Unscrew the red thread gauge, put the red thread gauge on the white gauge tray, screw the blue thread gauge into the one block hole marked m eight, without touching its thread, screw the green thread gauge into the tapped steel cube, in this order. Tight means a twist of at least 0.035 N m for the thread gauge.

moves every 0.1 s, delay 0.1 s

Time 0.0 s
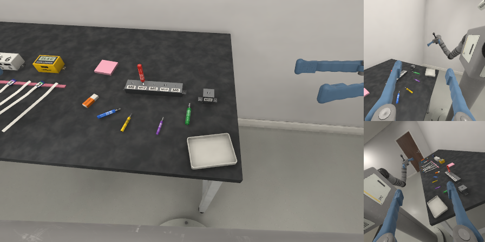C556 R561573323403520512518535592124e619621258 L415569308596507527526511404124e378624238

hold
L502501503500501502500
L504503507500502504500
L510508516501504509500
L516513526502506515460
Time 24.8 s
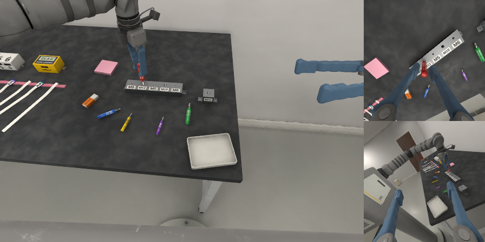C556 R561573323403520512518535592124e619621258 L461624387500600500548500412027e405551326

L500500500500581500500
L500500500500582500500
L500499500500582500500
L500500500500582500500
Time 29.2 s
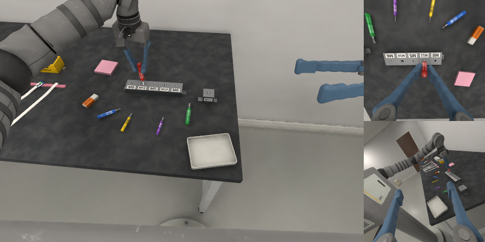C556 R561573323403520512518535592124e619621258 L461623387500600500402500521012e407572325

hold
hold
hold
L500500500500500500500
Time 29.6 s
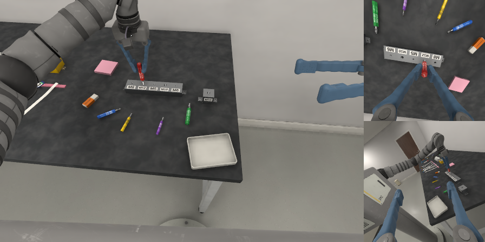C556 R561573323403520512518535592124e619621258 L461623387500600500400500509012e409575324

L500500500500500500515
hold
hold
hold
L500500500500506500500
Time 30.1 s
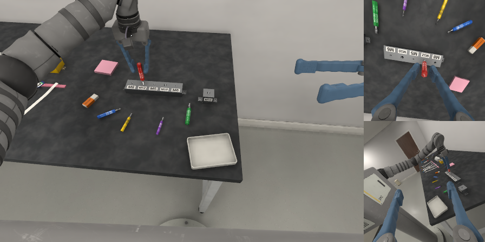C556 R561573323403520512518535592124e619621258 L461623387500600500400500509027e409575324

L500500500500528500500
L500500500500552500500
L500500500500569500500e492477502
L500500500500577500500
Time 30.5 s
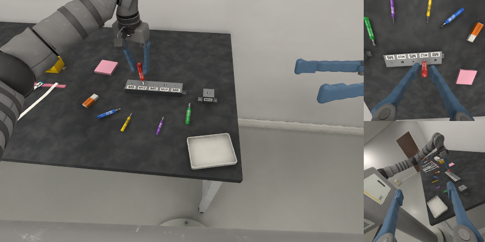C556 R561573323403520512518535592124e619621258 L461623387500600500409500541027e408573325

L500500500500579500500
L500500500500580500500
L500500500500581500500
L500499500500581500500
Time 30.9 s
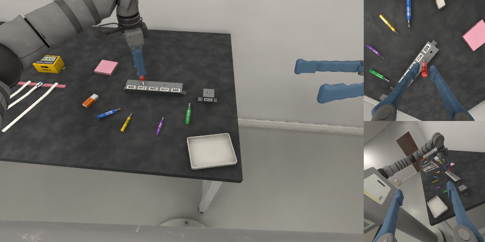C556 R561573323403520512518535592124e619621258 L461623387500600500473500596027e406566325

L500499500499581500500
L500499500499581500500
L500500501500581500500
L500500500500581499500
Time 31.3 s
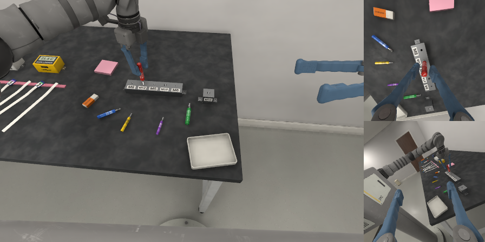C556 R561573323403520512518535592124e619621258 L461623387499600500559501581027e405560326

L499500500500581499500
L499500500500581500500
L500500500500581500500e500489500
L500500500500581500500e500490500
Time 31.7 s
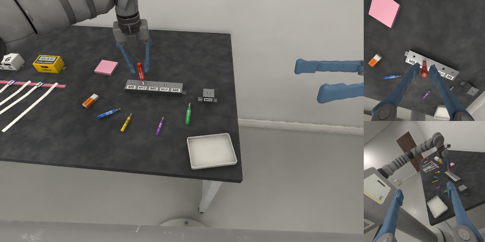C556 R561573323403520512518535592124e619621258 L461623387500600500600500505027e405555326

L500500500500581500500e500490500
L500500500500581500500e500489500
L500499500500581500500e501489500
L500500500500582500500
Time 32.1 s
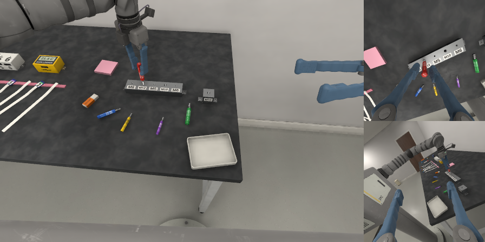C556 R561573323403520512518535592124e619621258 L461623387500600500566500425027e405552326

L500500500500582500500
L500500500500581500500
L500500500500581500500
L500499500500581500500
